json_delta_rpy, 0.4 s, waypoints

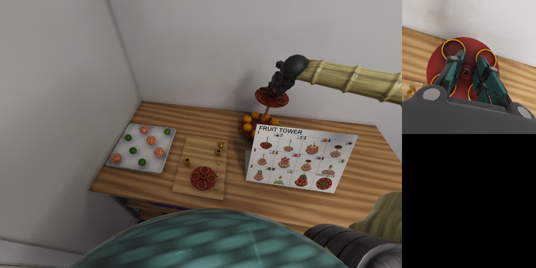R 740 -525 314, 53 -21 -82, -37 -93 0, 28. Base. Head -13 50. Camera 126 -18 817, 63 -14 -76, -22 -98 0

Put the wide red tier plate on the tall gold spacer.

{"arm": {"position": {"x": -1.6, "y": -4.8, "z": -93.9}, "rotation": {"roll": 0.0, "pitch": -0.1, "yaw": 0.0}, "grip": 0.00}}
